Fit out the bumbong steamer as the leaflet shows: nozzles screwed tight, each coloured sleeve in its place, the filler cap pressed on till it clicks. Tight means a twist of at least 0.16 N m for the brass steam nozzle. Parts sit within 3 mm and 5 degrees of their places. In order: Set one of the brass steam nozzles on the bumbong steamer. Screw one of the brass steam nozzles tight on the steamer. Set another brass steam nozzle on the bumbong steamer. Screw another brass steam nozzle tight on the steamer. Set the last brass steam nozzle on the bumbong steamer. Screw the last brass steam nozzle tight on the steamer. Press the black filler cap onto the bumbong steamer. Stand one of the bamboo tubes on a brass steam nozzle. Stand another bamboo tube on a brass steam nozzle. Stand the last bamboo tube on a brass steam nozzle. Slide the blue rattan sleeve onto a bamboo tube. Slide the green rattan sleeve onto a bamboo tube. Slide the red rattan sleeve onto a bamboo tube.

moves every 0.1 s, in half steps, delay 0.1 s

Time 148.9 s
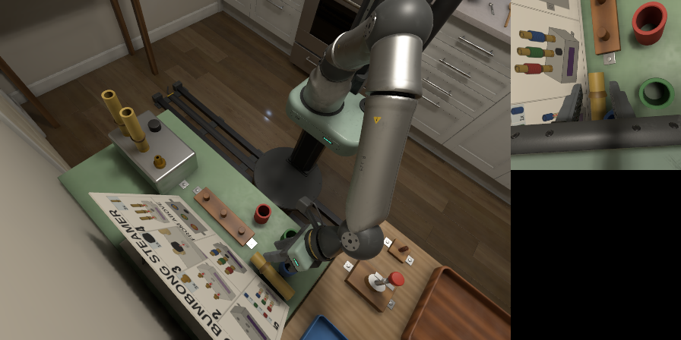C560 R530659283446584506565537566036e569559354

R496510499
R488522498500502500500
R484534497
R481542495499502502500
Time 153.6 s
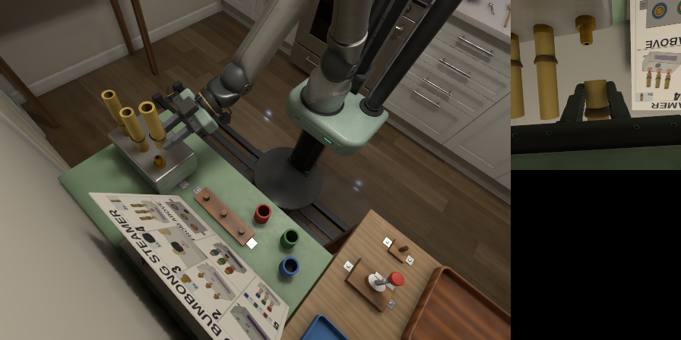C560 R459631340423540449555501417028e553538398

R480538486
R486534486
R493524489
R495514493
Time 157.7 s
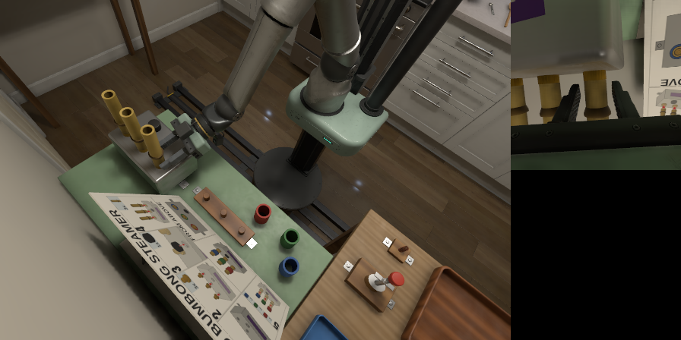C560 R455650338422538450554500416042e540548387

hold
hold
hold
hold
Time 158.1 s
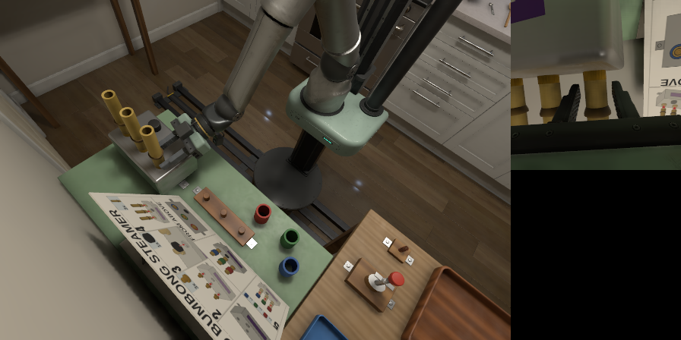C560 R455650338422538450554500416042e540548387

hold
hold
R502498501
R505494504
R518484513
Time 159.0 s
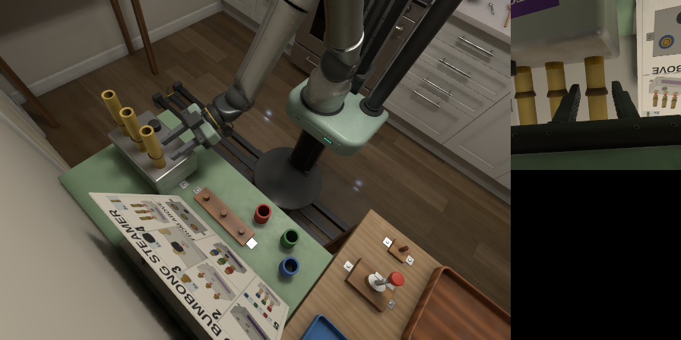C560 R463644342422538450554500416042e546543392

R531496472502492491520
R538508438506486487500
R549514413508482484500
R562516401513478482500
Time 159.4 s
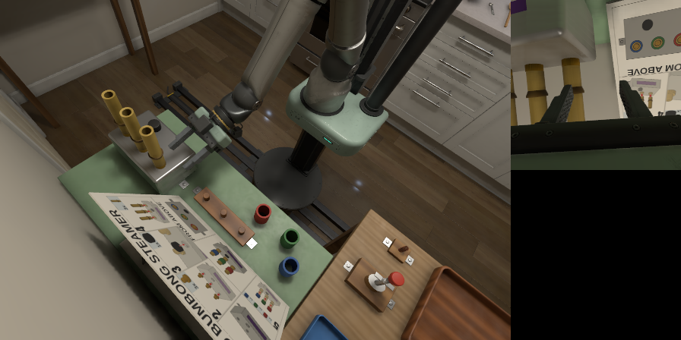C560 R471643333430545445561498421062e551540394

R572516398514476480500
R579512405514476480500
R584512408515478482500
R590508416516478484500
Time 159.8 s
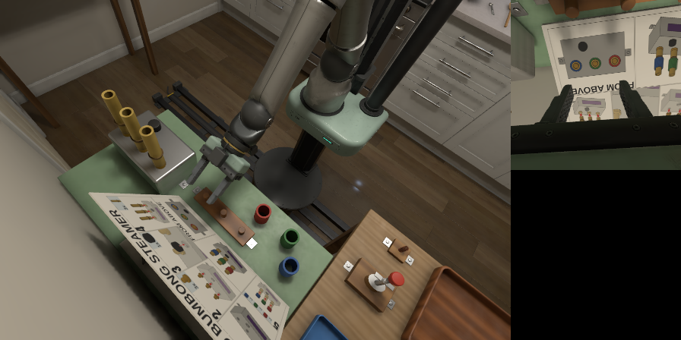C560 R487647312448560440573496432062e555541390

R595506423517478486500
R597504430520478485500
R601500435519480487500
R601498444520480488500
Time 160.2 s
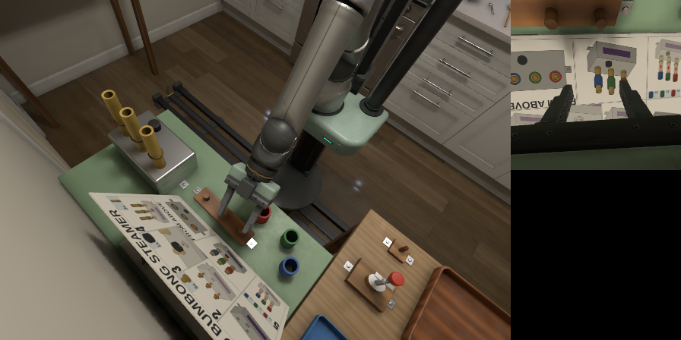C560 R508648295465574442583496444062e561541385

R605498452520480491500
R604502459520482491500
R602508465521484494500
R587522473518486497500
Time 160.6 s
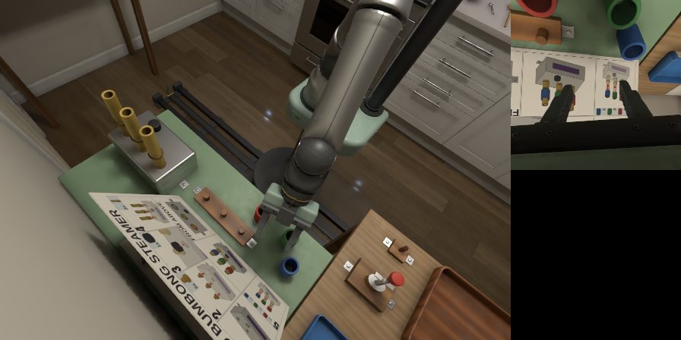C560 R531648285478584450590498456062e570541379

R572534482515488497500
R545536490510492498500
R523532498504496498500
R508522499
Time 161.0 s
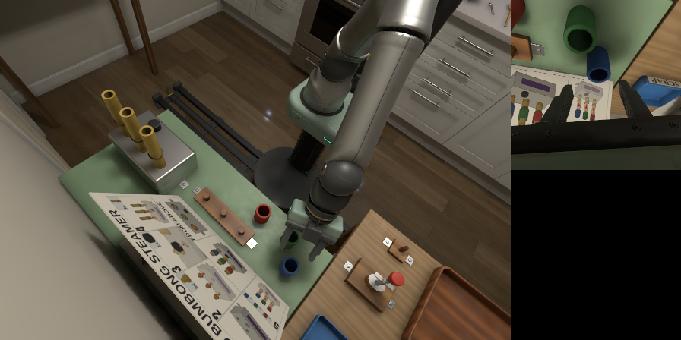C560 R544655281483589458593500463062e576544373

R503512500
hold
hold
hold
R497508497
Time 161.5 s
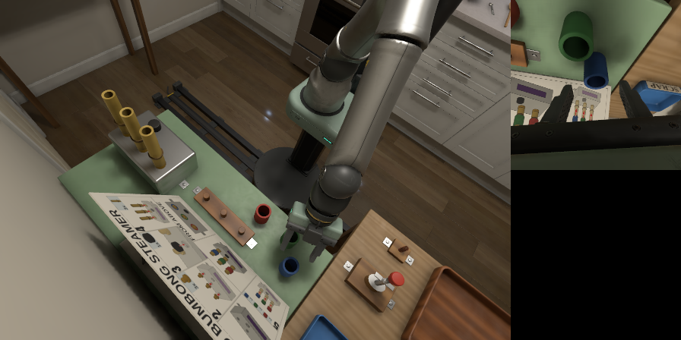C560 R545657281483589458593500463062e576545371

R498518493
R494534485
R492546478
R489554475
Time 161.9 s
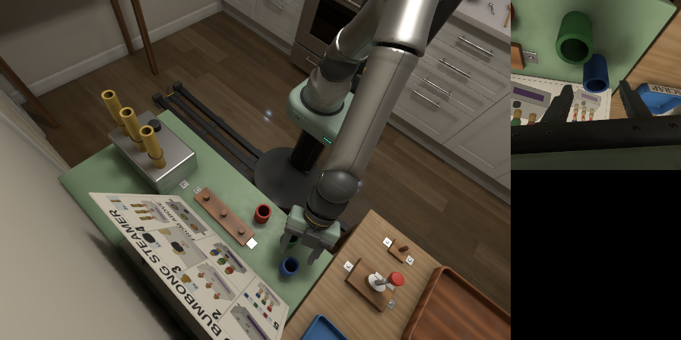C560 R545661280484589458593500463062e575547367

R491550477
R493536484
R498522490
R498508496
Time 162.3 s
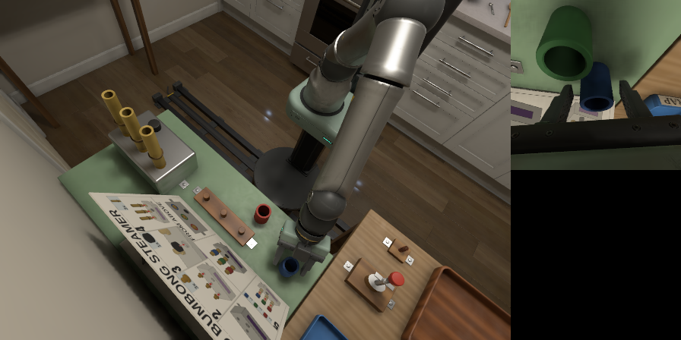C560 R542672275483589458593500463062e572555358

hold
R500500500
R502500501500500500460
R500500500500500500460
R500500500500500500460
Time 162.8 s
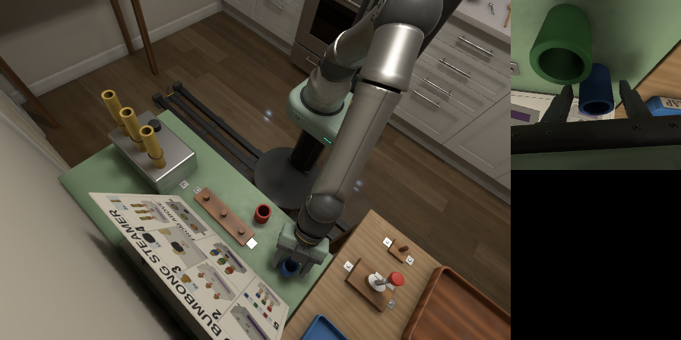C560 R542673274483589458593500463062e572555358

R500500500
hold
R500500500500500500460
R500500500500500500490
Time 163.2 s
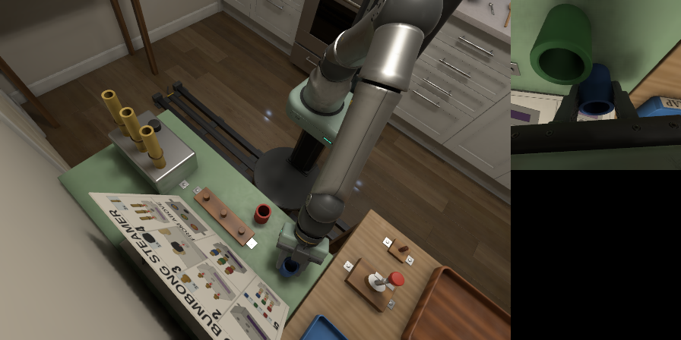C560 R542673274484589458593500463041e572555358

R500500500500500500490
R500500500500500500490
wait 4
R500492500
R500478500
R497452503
R492426506
R473408520500504500500
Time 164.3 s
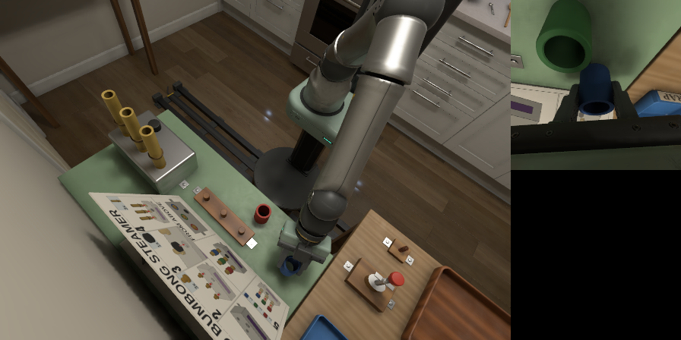C560 R542668274483589458593500463041e572552361

R452402536500508500500
R428400555500510500500
R411400566500514500500
R403400573500516500500
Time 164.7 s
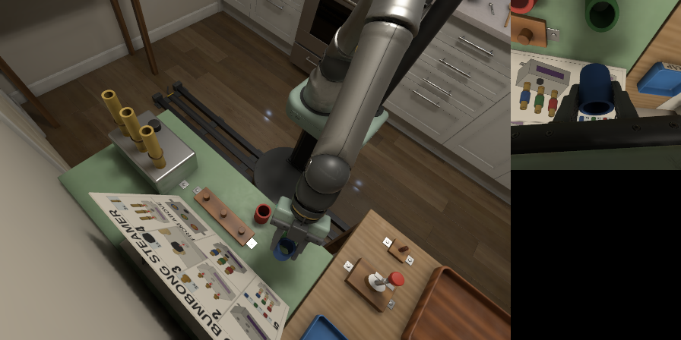C560 R532646282481589458591500459041e571543376

R400400573502516501500
R399398575503516500500
R398400576501516498500
R399412577500516500500
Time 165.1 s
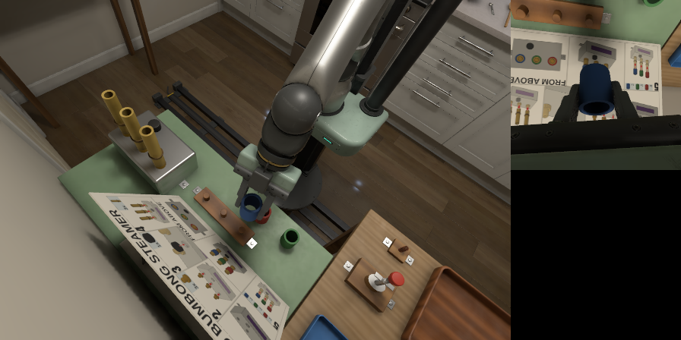C560 R510624299476589461585500448041e569536392

R401428576500516500500
R399456575500516500500
R398480576500516500500
R398494576500516500500
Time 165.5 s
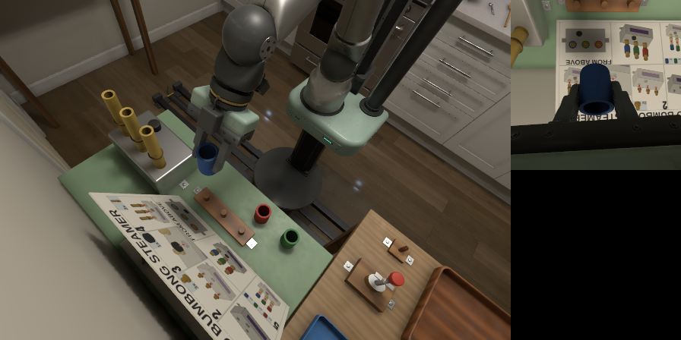C560 R485608318472589465578499437041e565535399

R401500576502516501500
R401502576500516503500
R401500576499516502500
R399500577500516500500
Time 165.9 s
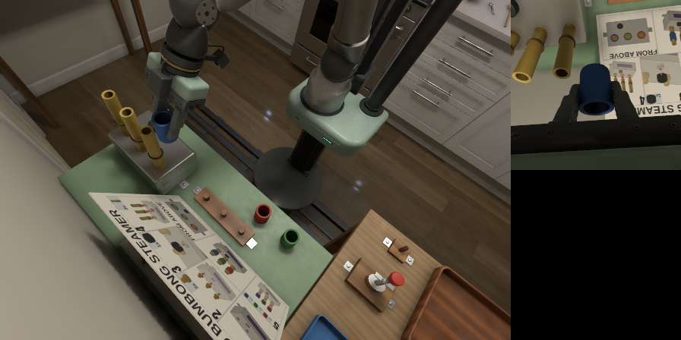C560 R463607335467589468570500428041e557537398

R399500577500516500500
R399500575500516500500
R403500573502514501500
R415500565500512503500
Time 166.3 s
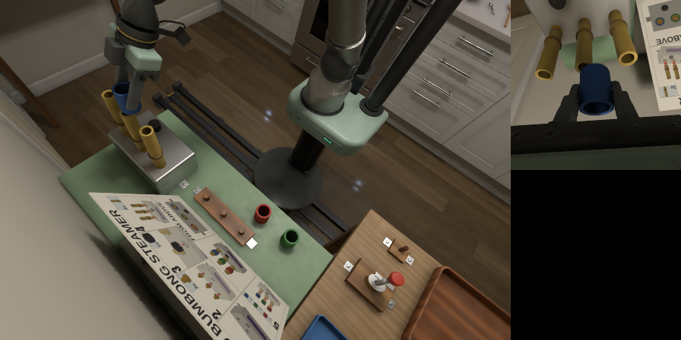C560 R441607352464589473560500420041e545542397

R432500553499512502500
R456500534
R479500516500504500500
R493498505
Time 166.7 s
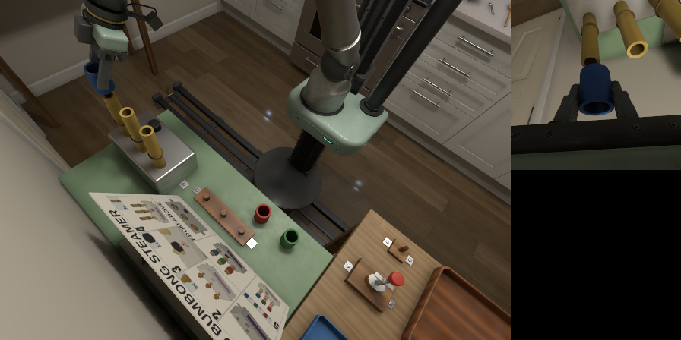C560 R429608361462589475555500417041e538545397

hold
hold
hold
R502504501
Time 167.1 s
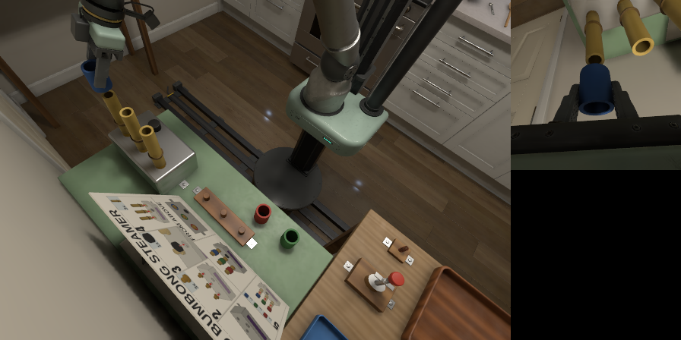C560 R428607362462589475554500416041e538546397

R503508500
R503516500
R501524498
R501530498
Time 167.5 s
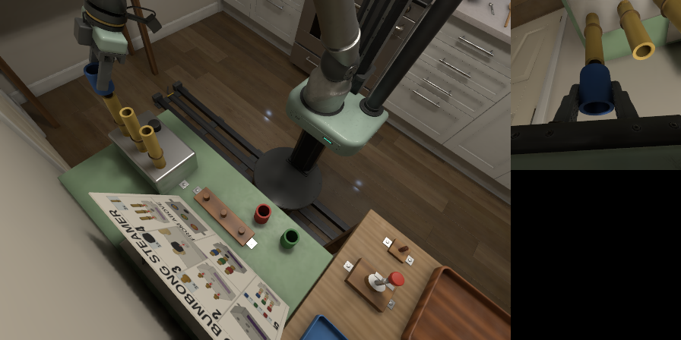C560 R428611362462589475554500416041e538546397

R500530500
R502520501
R502512501
hold
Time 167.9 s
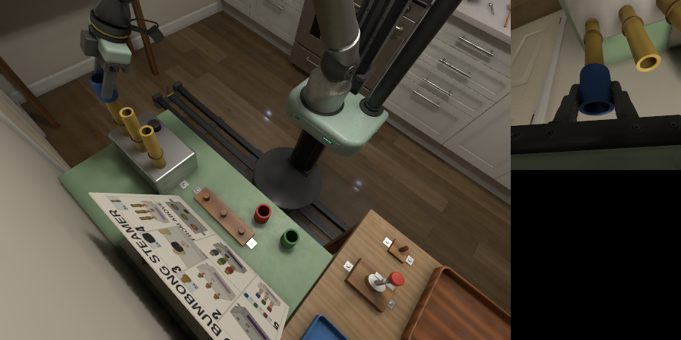C560 R428615362462589475554500416041e537546397

hold
hold
R500504500
R500512500
R500530500
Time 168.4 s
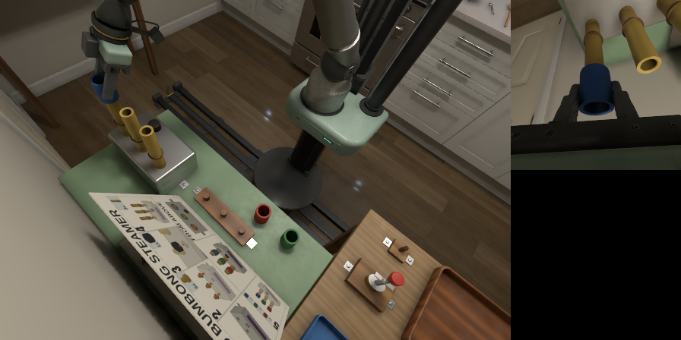C560 R428617362462589475555500416041e537546397

R500546500
R498556499
R500558500
R500556500
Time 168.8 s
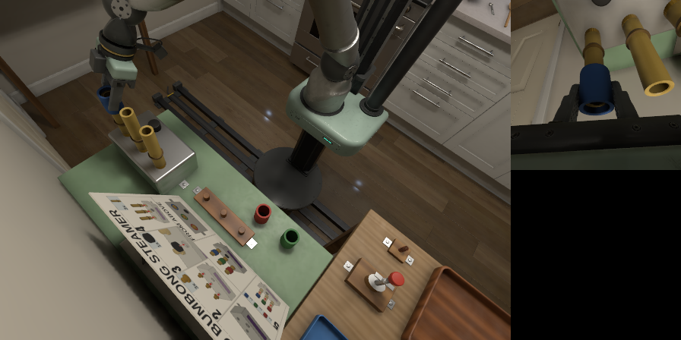C560 R428627362462589475554500416041e535547396

R500550500
R500534500
R500516500
R500506500
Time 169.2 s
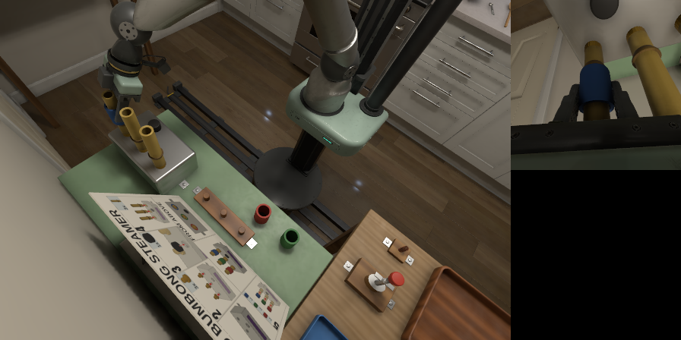C560 R428636362462589475554500416041e532549396

hold
hold
R500500500
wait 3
R500500500500500500514
hold
hold
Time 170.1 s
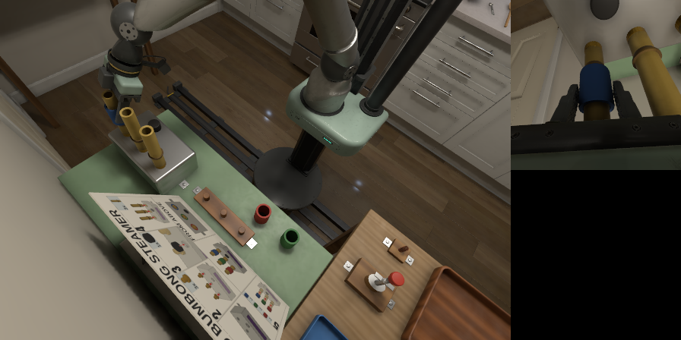C560 R428636362462589475554500416055e532550396

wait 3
R503494503
R509484505
R517464511
R521448515
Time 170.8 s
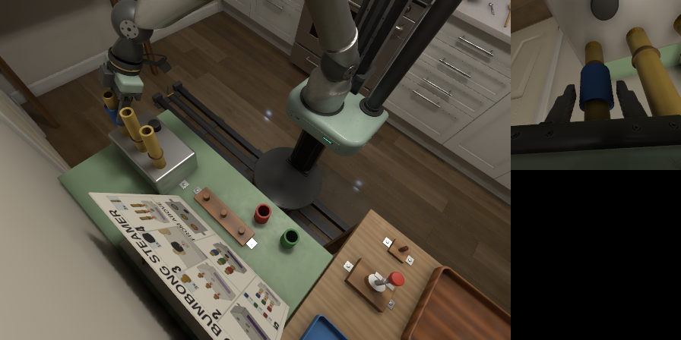C560 R430633363462589475555500416055e535547397

R518444513
R513448506
R513448497500498500500
R520450491500496500500
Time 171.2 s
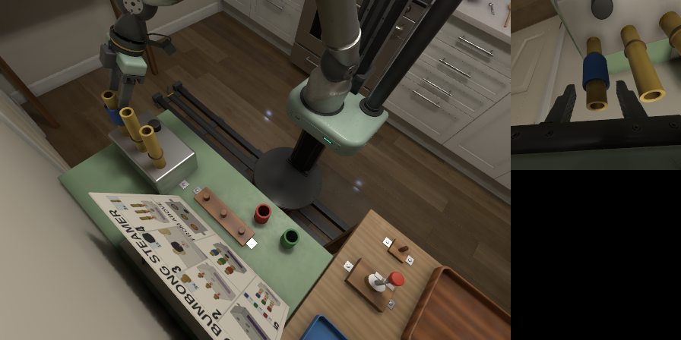C560 R433623365462589475555500416055e540544399

R543468476502494501500
R567486460500490500500
R590494448500488500500
R603498442500486500508
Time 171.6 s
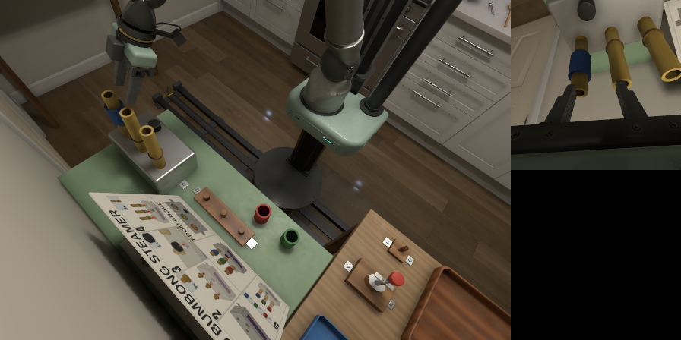C560 R442615360463589473559500419055e548540401

R608500439500484500500
R607500440500484500500
R605500439500486500500
R608500439500486500500
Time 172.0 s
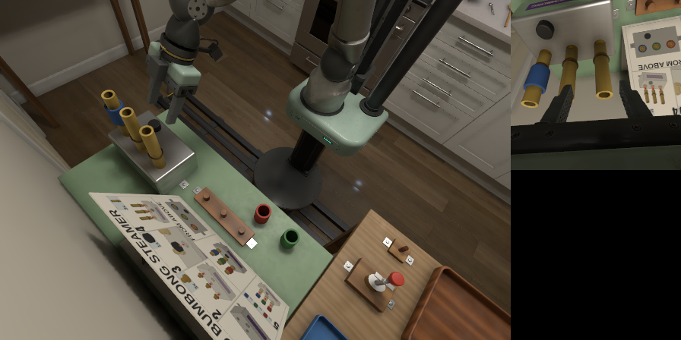C560 R469615345466589469568501427063e565534406

R608500439498484499500
R607502440498484499500
R605506439500486500500
R608514439500486500500
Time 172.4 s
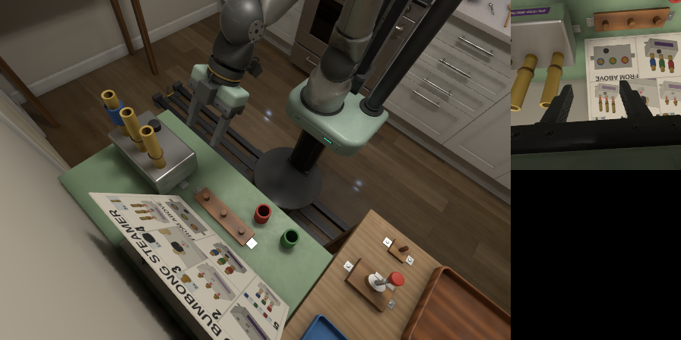C560 R489615333469588465575500434063e572532409

R608538439500484500500
R605564439498484499500
R606584438498484499500
R610594440499484502500
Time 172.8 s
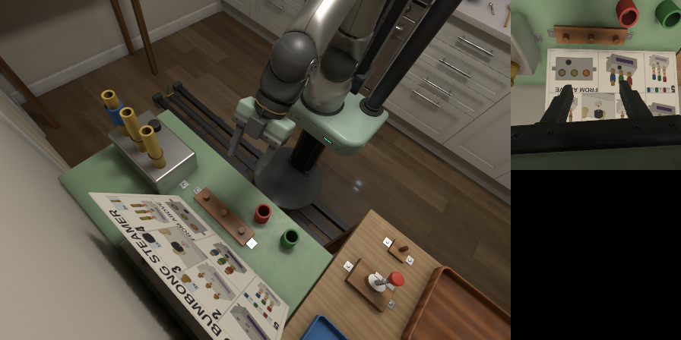C560 R513624319473588461582500443063e575532409

R607598440499484502500
R604598441498486499500
R591590450498488499500
R574578460500490500500
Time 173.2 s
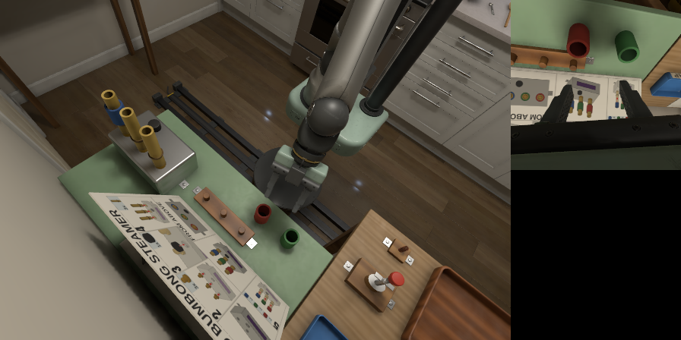C560 R536645306477588458588500453063e574535395

R546554476500494500500
R523528488498496499500
R507510498
hold
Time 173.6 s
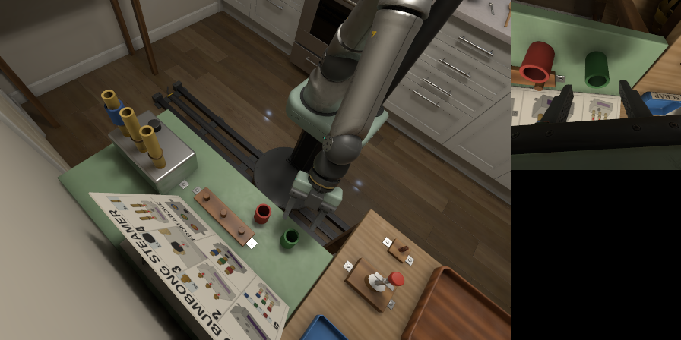C560 R548657300480588456591500458063e578538384

hold
hold
R498506496
R495516491
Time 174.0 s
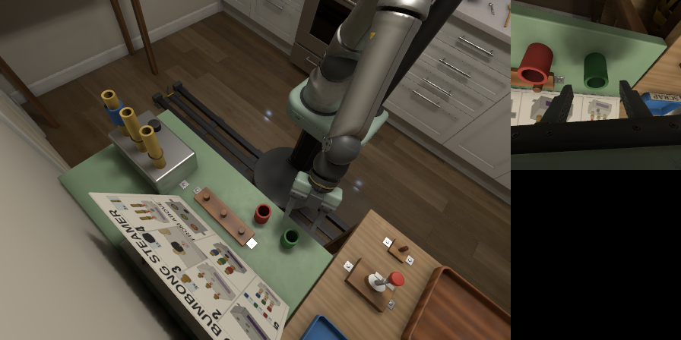C560 R548658300480588456591500458063e577538383

R491532482
R486546476
R487552471
R488550474
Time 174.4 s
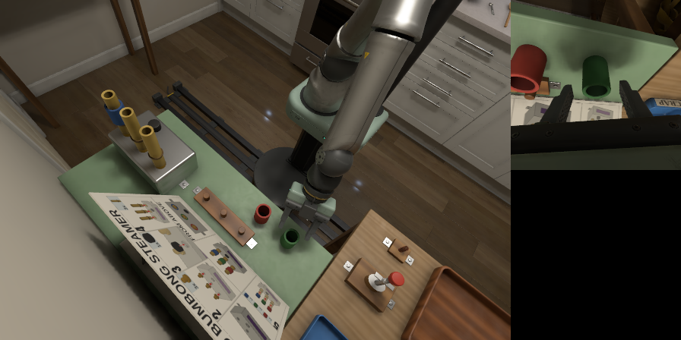C560 R545667295480588456591500458063e576544372

R491536482
R495522491
R498508496
R500502497
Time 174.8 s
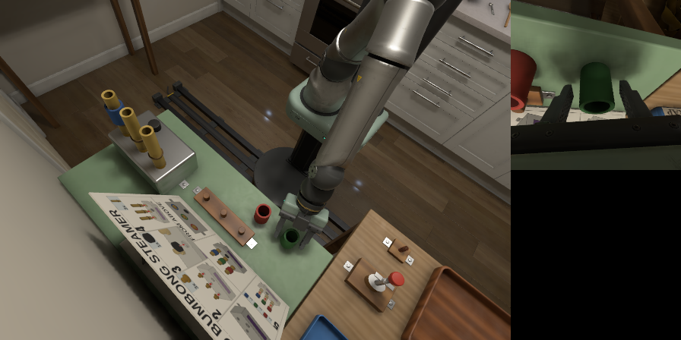C560 R544673292480588456591500458063e575548367

hold
R500500500499500502460
R500500500499500502460
R502500501500500500460
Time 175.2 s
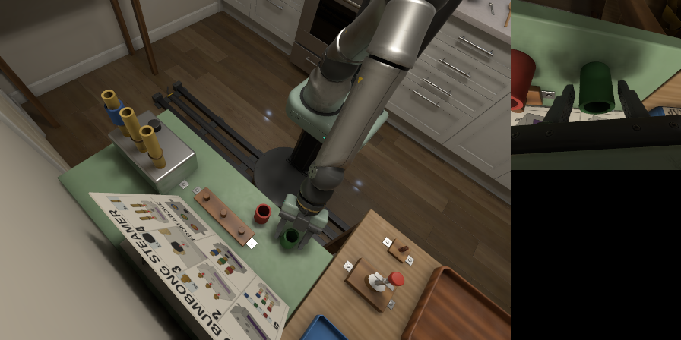C560 R544673292479587456591500458044e576548367

R500500500502500501490
R500500500502500501490
R500500500500500500490
hold
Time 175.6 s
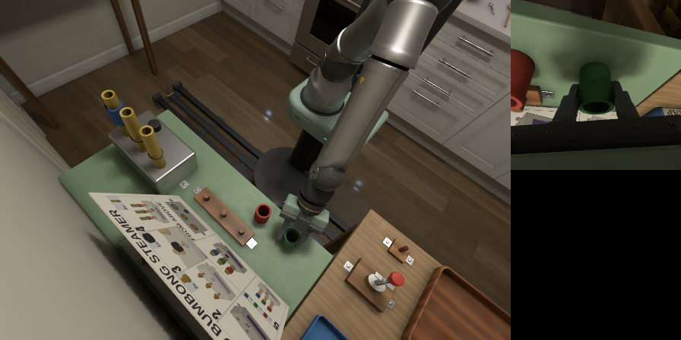C560 R544673292479587456591501458042e577548366

hold
hold
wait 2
R500492500
R500482500
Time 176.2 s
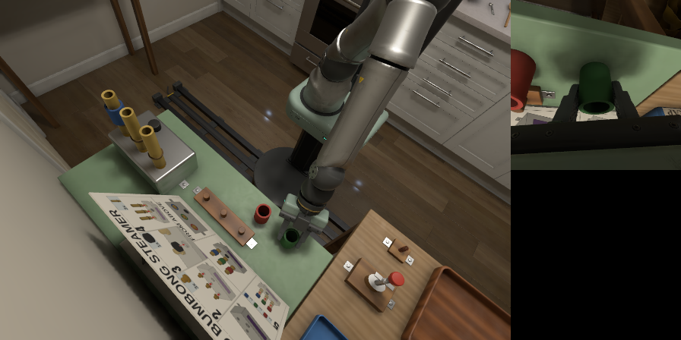C560 R544673292479587456591501458042e577548366

R499458502
R495436503500502500500
R480418512500504500500
R461410519501506498500
